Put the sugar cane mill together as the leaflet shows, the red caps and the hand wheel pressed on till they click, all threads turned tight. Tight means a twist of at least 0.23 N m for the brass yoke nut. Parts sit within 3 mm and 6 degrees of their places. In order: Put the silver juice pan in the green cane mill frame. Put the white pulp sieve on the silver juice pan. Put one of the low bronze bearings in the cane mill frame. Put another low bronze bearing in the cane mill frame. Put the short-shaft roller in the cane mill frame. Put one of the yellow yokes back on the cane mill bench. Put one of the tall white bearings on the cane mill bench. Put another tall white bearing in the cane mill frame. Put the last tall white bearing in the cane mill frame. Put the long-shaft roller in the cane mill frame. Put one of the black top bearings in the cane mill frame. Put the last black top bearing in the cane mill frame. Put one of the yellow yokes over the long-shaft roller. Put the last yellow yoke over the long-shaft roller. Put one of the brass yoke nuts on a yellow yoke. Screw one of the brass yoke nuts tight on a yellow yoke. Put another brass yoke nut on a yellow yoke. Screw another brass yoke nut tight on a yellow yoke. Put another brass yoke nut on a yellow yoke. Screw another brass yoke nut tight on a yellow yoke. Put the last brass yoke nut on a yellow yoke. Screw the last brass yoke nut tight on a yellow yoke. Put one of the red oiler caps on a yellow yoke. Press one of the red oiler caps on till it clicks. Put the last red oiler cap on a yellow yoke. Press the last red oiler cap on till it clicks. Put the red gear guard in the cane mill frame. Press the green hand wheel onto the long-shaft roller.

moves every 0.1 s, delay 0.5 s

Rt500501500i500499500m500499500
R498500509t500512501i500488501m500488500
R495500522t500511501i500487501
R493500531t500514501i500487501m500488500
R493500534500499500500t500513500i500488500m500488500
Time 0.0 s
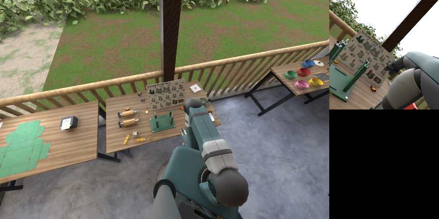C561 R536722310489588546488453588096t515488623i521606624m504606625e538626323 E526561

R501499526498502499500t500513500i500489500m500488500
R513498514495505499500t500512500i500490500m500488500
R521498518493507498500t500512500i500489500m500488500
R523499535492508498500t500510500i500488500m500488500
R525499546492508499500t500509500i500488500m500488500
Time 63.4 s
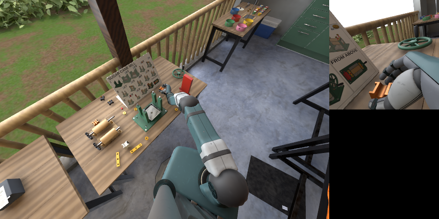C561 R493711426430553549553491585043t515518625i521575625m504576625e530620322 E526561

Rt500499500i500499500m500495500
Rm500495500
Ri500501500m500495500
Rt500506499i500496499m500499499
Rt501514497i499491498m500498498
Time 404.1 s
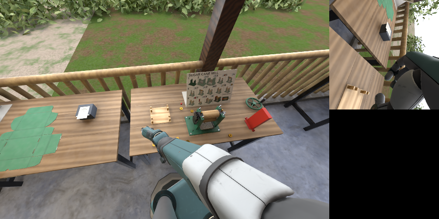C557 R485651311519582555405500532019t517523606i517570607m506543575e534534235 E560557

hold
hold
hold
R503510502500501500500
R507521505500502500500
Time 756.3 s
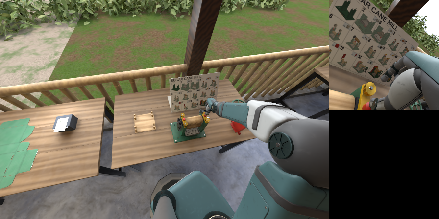C557 R570659352501600506519494598025t514519624i515576626m507543574e557545260 E560557

hold
R500523495
R501517495t503480500
R501509496
R501499497
R500490497t503483500
R501484500t500504500
R501485501t499515500
R501492501t498517500
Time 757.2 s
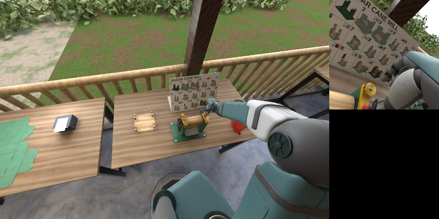C557 R570659352501600506519494598027t514518624i515576626m507543574e557545260 E560557

hold
hold
hold
hold
hold
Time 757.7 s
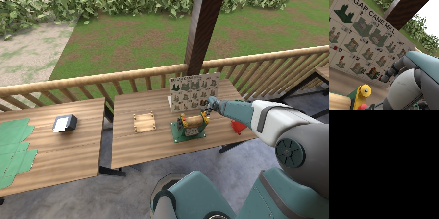C557 R570654351501600507519493598038t517506625i515576626m507543574e556543255 E560557

R500501500
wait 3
Ri500502500m500500501
Rt500493501i501509501m499501512
Rt500483501i503519501m498510532
Rt500475499i505525499m498538547
Rt500477497i505519497m498560538
Ri503512497m500546519
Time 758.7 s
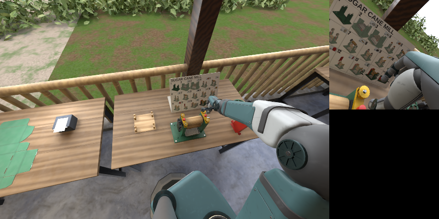C557 R571654351501600507519493598027t515517625i515576626m507543574e556543255 E560557

Rm500527502
Rt500497500m500512500
Rm500508500
hold
hold
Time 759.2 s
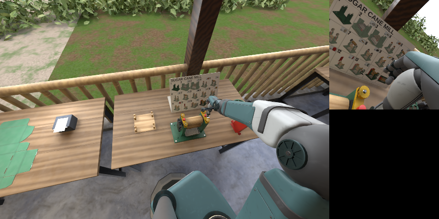C557 R571654351501600507519493598087t515492624i520602625m504587625e556543255 E560557

hold
R494499497500496498500t500501501i500501500m500499500
R486498493499492496500
R479496489499489494500
R475496485499486492500
R473495483500484491500
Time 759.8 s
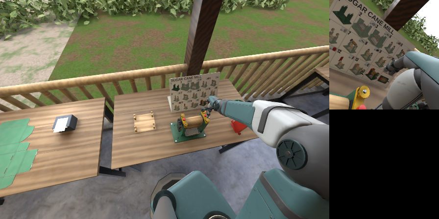C557 R571654351501600507519493598096t515488623i521603625m504606625e556543255 E560557

R472495483500484491500
R472495482499484491500
R473495482499484491500
R474495481500483491500
R475495480500484491500
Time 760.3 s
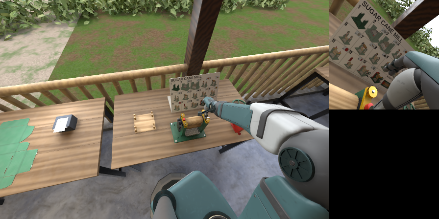C557 R563652346509599507502493600096t515489623i521604625m504605625e553540251 E560557

R476495480500484492500
R479496482501486492500
R484497486501489494500
R488498490500492496500
R493499495
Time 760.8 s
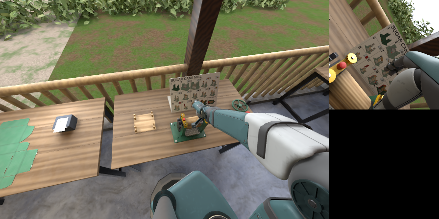C557 R551650338522597511474495596096t515489623i521604625m504605625e548535243 E560557

hold
hold
hold
B503500497
B512500488
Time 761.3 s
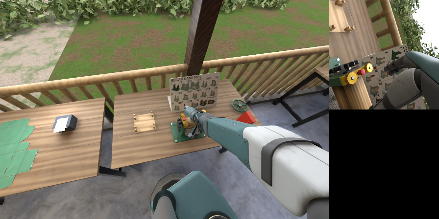C557 R541647329532593520449499586096t515489623i521604625m504605625e546533236 E560557

B525499475
R504501501 B538499461
B549498450
B557497442
B561496438
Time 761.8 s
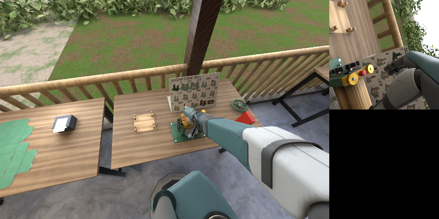C557 R540647328532592520448500586096t515489623i521604625m504605625e546533235 E560557

B563496437
B562496439
B557497444
R500499499 B550497451
B540498460
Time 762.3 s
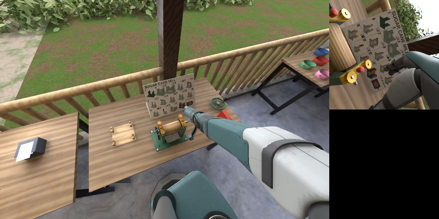C557 R540647328533592520449500586096t515489623i521604625m504605625e542533234 E560557

B529499473
B516499486
R498500499
hold
R499499499
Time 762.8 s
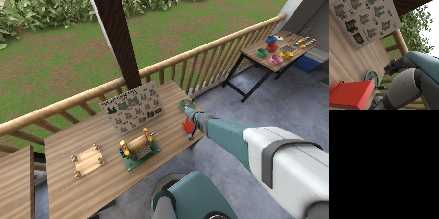C557 R540647328532593520448500586096t515489623i521604625m504605625e543533234 E560557

hold
hold
hold
hold
R496511505500499500500 B500500500
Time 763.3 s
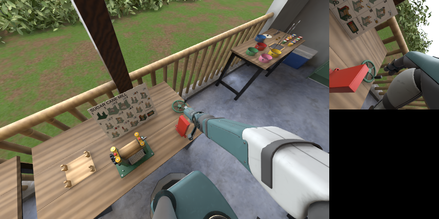C557 R540647328532593520448500586096t515489623i521604625m504605625e546533235 E560557

R491522510
R486532515500498501500
R483537516500497501500
R486535512
R491528507500498500500
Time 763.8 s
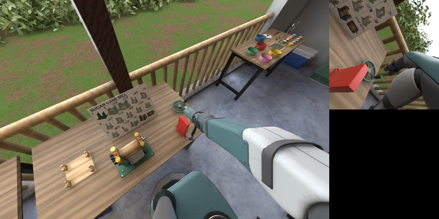C557 R540648328532593520448500586096t515489623i521604625m504605625e546533235 E560557

R496523503
R498519500
R499511499
hold
R500500499
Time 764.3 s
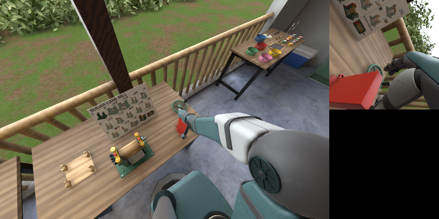C557 R533665335531593520445500584096t515489623i521604625m504605625e542541252 E560557

R500500500
Rt500507501i500494501m500495500
Rt500506502
Rt500502501i500494500m500495500
Ri500501500m500495500
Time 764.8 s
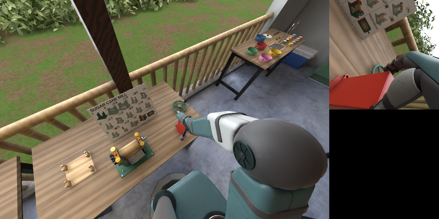C557 R532671336531593521444500583096t515489623i521604625m504605625e541545259 E560557

Rm500495500
Rm500495500
Rt500501500m500499500
Rt500513503i500492502m500496500
Rt501527503i500483502m500492500
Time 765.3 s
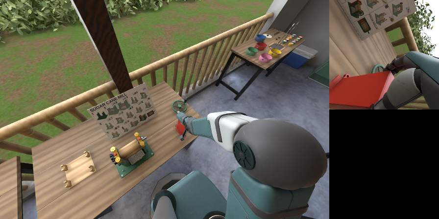C557 R532672336531593521444500583091t515493625i521598625m504600625e541545259 E560557

Rt501536502i500477502m500488500
R500499500t501531501m500488500
R501489501t501528500i499479501m500486499
R502477501500501500500
R506463502500502500500t500527500
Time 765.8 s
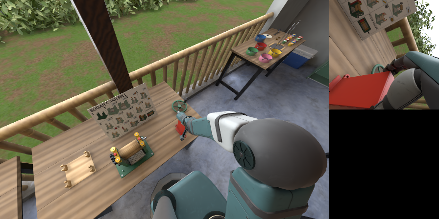C557 R532672336531593521445500583085t515496625i521597626m504596625e541545259 E560557

R510454503500503500500
R514450505500503500500
R516449505500503500500
R517448505500504500500
R517448505500504500500
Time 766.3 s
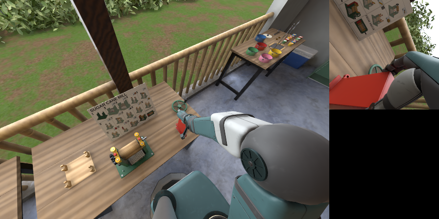C557 R533665336531593520445500584078t516502626i521595627m504595625e542543255 E560557

R517448505500504500500
R517449505501503500500
R517450505501503500500
R516454504500503500500t498527500
R513464503500503500500
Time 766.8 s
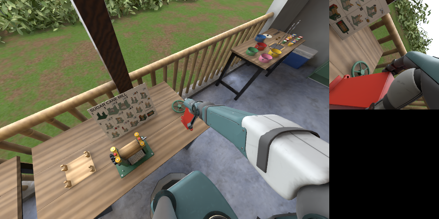C557 R540638338532593518450500587078t516502626i521595627m504595625e545534238 E560557

R509475502
R505487501
hold
R501499500
R501499500500500500500
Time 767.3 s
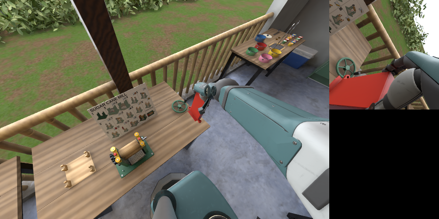C557 R549613341533593517456500590078t515502626i521595627m504595625e547530226 E560557

hold
B496500502
B489500505
B480500508
B472500510
B465500513
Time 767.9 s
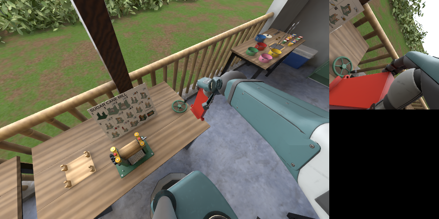C557 R550608341533593516457500590078t514502626i521595627m504595625e548530224 E560557

B458499516
Rt501527500m501486500 B451499519
B445499520
R498498498 B440499522
R499499499 B436499525
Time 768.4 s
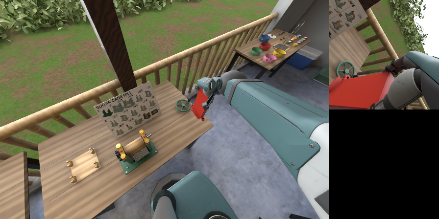C557 R550608341533593516457500590078t514502626i521595627m504595625e548530224 E560557

B433498527
B431498528
B429498528
B429498527
B429498528
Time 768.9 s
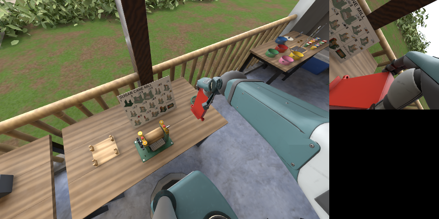C557 R551608341533593516457500590078t515501626i521594627m504595626e545530223 E560557

B430498527
B432498526
B436498525
B440499523
B445499520
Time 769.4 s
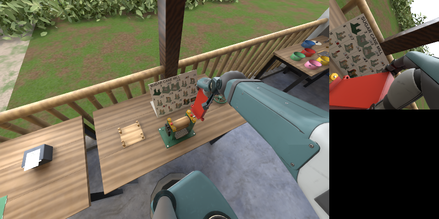C557 R550609341533593516457500590078t515501626i521594627m504595626e548530224 E560557

B451499519
B457499518
R502499500 B464499514
B472500510
B480500507
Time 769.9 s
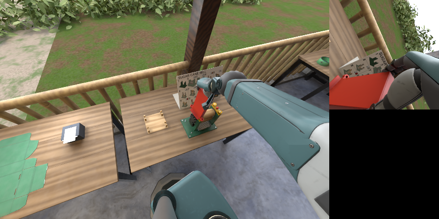C557 R550608341533593516457500590078t515501626i521594627m504595626e548530224 E560557

B488500505
Rt502528500i498480501m500487499
hold
hold
hold
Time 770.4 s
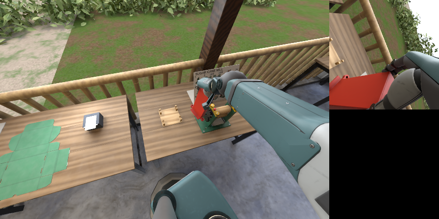C557 R551608341534593516457500590078t515501626i521594627m504595626e548530225 E560557

hold
hold
Rt499528500m501487499
hold
hold
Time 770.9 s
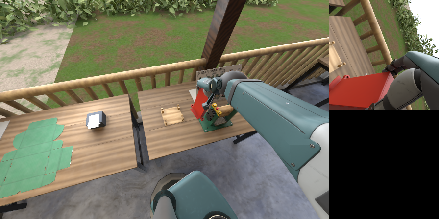C557 R551609341533593516457500590078t516501626i520594627m504595626e547530224 E560557

R505510502500501500500
R510522505500502500500
R515535509500504500500t498527500
R519543511500505500500
R522547511500505500500
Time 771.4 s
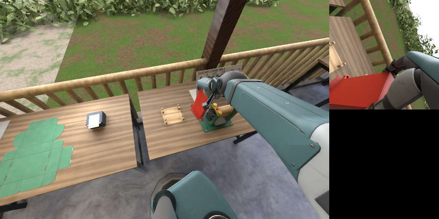C557 R551608341533593516457500590078t516501626i520594627m504595626e548530224 E560557

R523547511500505500500
R523548510500505500500
R523548509500505500500
R523546508500505500500
R522542508501504500500
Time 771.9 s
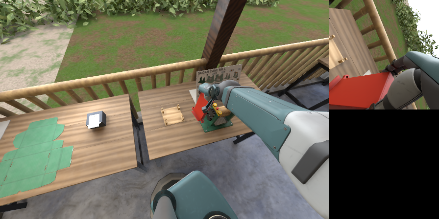C557 R556622345534593514461500592078t515501626i520594627m504595626e549532233 E560557

R517532506501503500500
R512522504500502500500
R506510501500501500500
hold
hold
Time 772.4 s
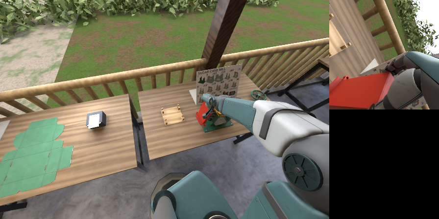C557 R569649350534593511470500595078t515501626i520594627m504595626e554540252 E560557

hold
R500499500
hold
R500498500
hold
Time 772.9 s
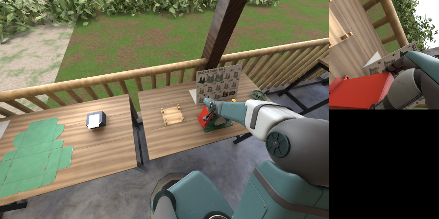C557 R574660352534593510473500596078t515501626i520594627m504595626e556546259 E560557

hold
hold
R492496496500499500500
R483492492500497500500
R474488487501496500500
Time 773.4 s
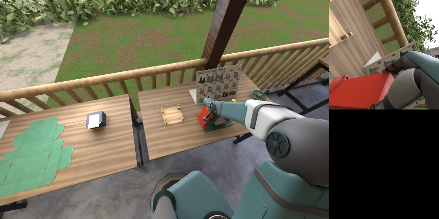C557 R574660352535593510473500596078t515501626i520594627m504595626e556546259 E560557

R468487484500495501500
R466486482500494501500
R469487483500494501500
R476489486500496501500
R483492490500497501500
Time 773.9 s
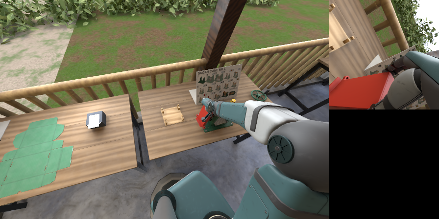C557 R569657350534593511470499596078t514501626i520594627m504595626e555544258 E560557

R491496495
hold
hold
hold
R493499500500499500500
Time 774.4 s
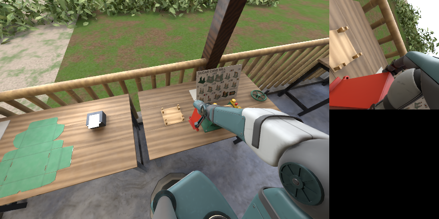C557 R554651342532594515462498593078t514501626i520594627m504595626e550538248 E560557

R488499500500498501500
R491499500
hold
hold
hold
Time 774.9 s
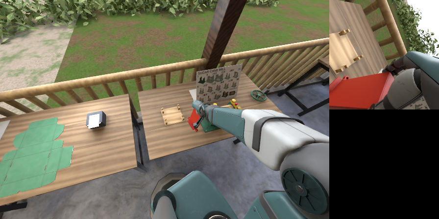C557 R552651341532594515461498592078t514501626i520594627m504595626e549537247 E560557

B505500496
B516500485
B529499472
R504500501 B535499467
B528499475
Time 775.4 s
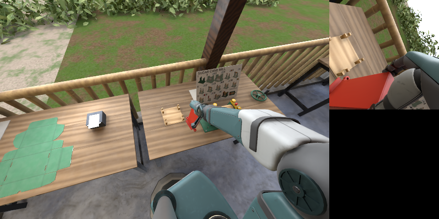C557 R549651341531594515460498592078t514501626i520594627m504595626e548537247 E560557

B513500489
R495497497
hold
R501499500
hold
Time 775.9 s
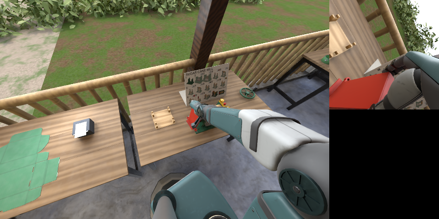C558 R549651341531594515460498592078t514501626i520594627m504595626e545537245 E560557

Rt502527500i500480501
hold
hold
R500501501
R500508507
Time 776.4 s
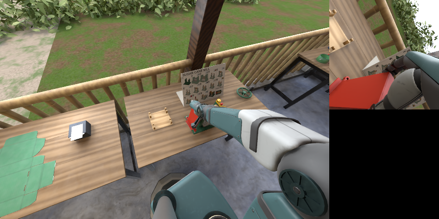C557 R549651341531594515460498592078t514501626i520594627m504595626e547537247 E560557

R500516513
R500520515
R500517513
R500509506
hold
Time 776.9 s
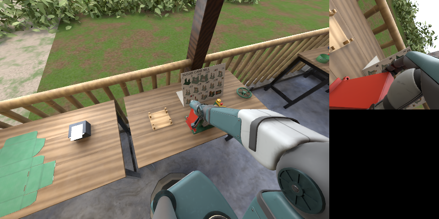C557 R549652342531594515460498592078t515501626i521594627m505594626e548537247 E560557

R500499499
hold
R501499500
R506500502500501500500
R513500505500503500500
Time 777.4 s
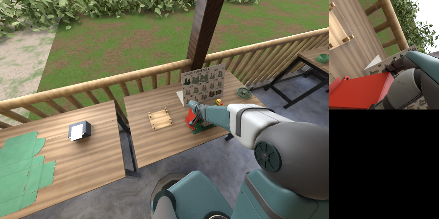C557 R549660348531594515460498592078t515501626i521594627m505594626e548543256 E560557

R517500507500504501500
R518500507500504501500
R514503505500503500500
R509504502500502500500
R504503501
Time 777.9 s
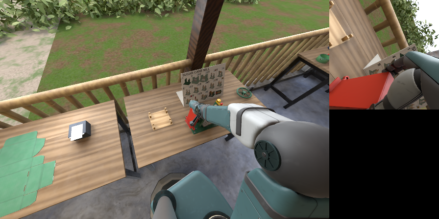C557 R551660348531594515461498592078t515501626i521594627m505594626e548543257 E560557

hold
hold
hold
R500500499
R500502499
